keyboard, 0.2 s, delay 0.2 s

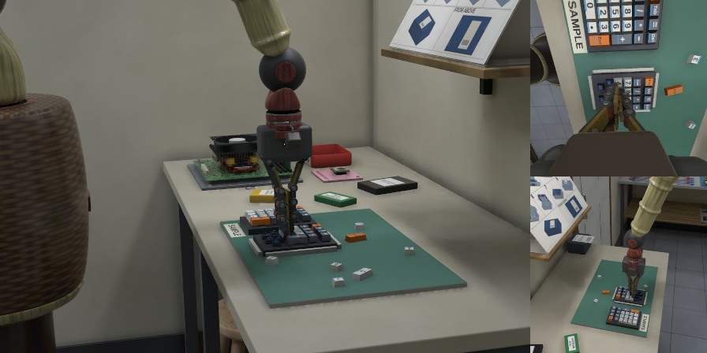R 26 431 1489, 0 100 0, 98 0 21, 0. Base. Camera 483, -1 23 97, 100 3 0

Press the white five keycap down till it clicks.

> d2 r12 z18
